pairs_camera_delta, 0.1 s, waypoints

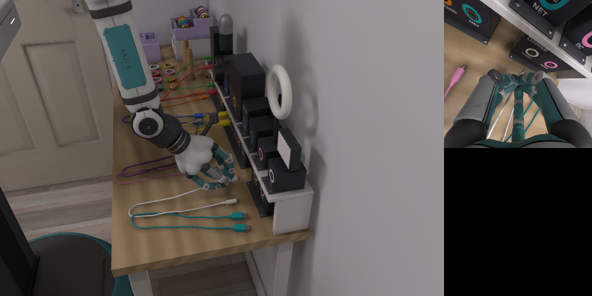R 9 73 942, 67 54 51, -11 75 -65, 9, tips 0 -13 144, 11 -4 144, 7 10 144, -6 11 145, -12 -5 144. Base. Camera 682, -2 -80 -60

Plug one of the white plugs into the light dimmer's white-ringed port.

position x=+28 y=-5 z=+1 rotation rx=+0.3 ry=-1.3 rz=-7.5 grip=-9 thumb thumb_x=+0 thumb_y=+2 thumb_z=-1 index index_x=-2 index_y=+1 index_z=-1 middle middle_x=-1 middle_y=-1 middle_z=-1 ring ring_x=+1 ring_y=-5 ring_z=-2 little little_x=+2 little_y=+3 little_z=-2
